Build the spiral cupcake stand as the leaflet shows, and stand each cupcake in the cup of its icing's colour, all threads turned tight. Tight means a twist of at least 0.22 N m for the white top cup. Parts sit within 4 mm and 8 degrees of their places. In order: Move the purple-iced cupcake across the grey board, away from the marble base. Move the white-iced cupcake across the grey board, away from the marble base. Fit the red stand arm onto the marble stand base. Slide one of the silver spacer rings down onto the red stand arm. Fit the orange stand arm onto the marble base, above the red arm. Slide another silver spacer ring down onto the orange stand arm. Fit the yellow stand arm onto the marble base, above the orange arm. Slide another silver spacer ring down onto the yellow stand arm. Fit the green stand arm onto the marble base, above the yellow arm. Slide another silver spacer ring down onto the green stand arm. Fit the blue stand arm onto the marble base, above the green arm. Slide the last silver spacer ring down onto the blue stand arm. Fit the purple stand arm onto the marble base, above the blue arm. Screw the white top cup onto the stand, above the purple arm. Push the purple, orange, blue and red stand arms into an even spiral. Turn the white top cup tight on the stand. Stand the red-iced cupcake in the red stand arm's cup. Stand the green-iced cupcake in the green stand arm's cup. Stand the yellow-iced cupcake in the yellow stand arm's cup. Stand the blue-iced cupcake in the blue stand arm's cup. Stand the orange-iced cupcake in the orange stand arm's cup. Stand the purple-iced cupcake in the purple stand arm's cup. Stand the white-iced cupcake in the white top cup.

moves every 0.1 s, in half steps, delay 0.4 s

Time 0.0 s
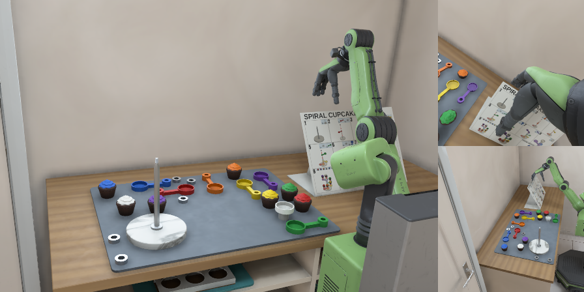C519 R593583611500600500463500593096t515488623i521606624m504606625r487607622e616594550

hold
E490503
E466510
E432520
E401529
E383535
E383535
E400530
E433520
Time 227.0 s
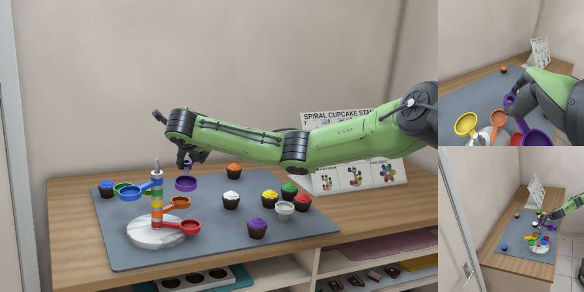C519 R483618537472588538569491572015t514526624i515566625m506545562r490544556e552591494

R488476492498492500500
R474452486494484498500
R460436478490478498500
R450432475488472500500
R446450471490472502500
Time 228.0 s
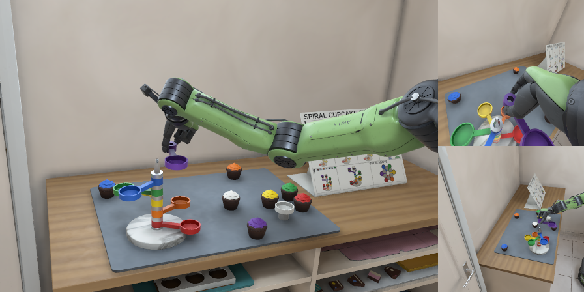C519 R470603529464591521549499587015t514526624i515566625m506545562r490544556e544586491

hold
hold
hold
R500500498
hold
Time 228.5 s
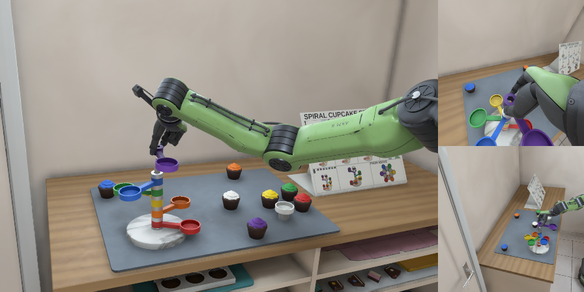C519 R464604526460590516542502591015t514526624i515566625m506545562r490544556e542587489

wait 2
R500512500500502500500t503521494
R500524498498504500500
R500528498
R498526500
R500526500
R500526498
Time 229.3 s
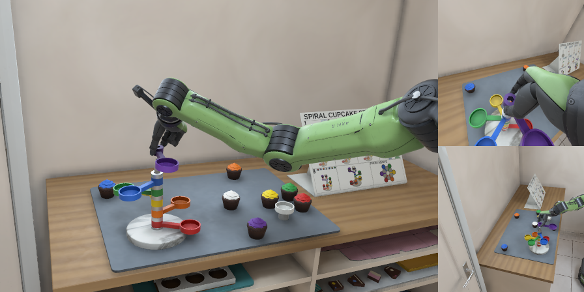C519 R464606526460590517543502590015t514526624i515566625m506545562r490544556e542588488

R500526500
R500526500
R500520498
R500512498
R500506500
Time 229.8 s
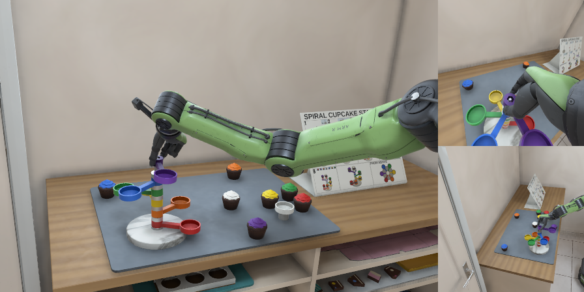C519 R464614526461590516543503590015t515526624i515566625m506545562r490544556e543591487

R500504500
hold
hold
hold
Rt501511498i502490498
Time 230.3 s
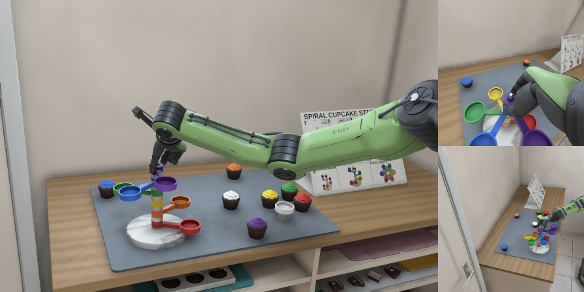C519 R464618526461590517543502590015t515526624i515566625m506545562r490544556e544592487

Rt500501500i500499500
Rt500499500i500502500
Rt500497500i500503500
Rt500497500i500503500
Rt501492500i500508500m500499503r500499502
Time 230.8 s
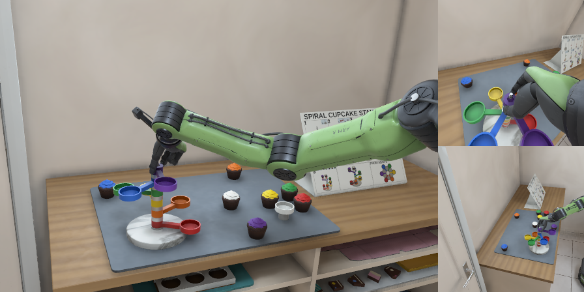C519 R464618526461590517543502590016t515526624i515567625m506545562r490544556e544592487

Rt501485500i500515500m500499507r500499505
Rt500480500i500520500m500499509r500499505
Rt500485500m500499507r500499505
Rm500500505r500499505
Rr500499504
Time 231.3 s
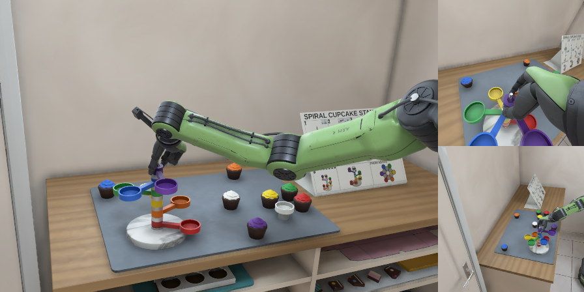C519 R464618526461590516543502590028t515517624i515576625m506544565r490543558e544592487

Rr500499503
R502488498502498498500m500500501r500499502
R508468496504492492500
R512454488506484486500
R516450476508478484500
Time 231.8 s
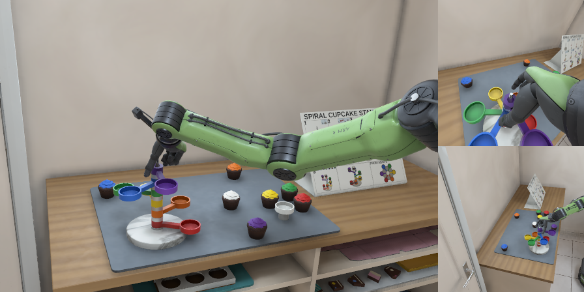C519 R464618526461590516543502590051t515502624i515591625m506544573r490541565e544592487

R516456462508474482500
R511468452508472484500
R507478446508470486500
R505484444506470488500
R501488450506472492500
